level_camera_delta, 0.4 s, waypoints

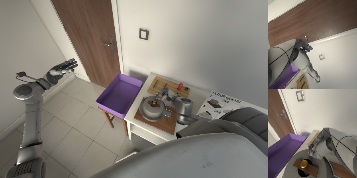R 176 638 427, -60 76 25, 32 -5 94, 3, tips 17 38 134, 17 65 135, 7 49 68, -11 47 60. L -340 370 454, 90 -17 40, 34 -29 -90, 104, tips 9 10 133, 25 -112 135, 7 -113 135, -11 -113 131. Camera 815, 0 79 61, 100 0 0

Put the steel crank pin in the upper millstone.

R513472495501502500512t499491501i499507500m500499505r500497507 L500500500
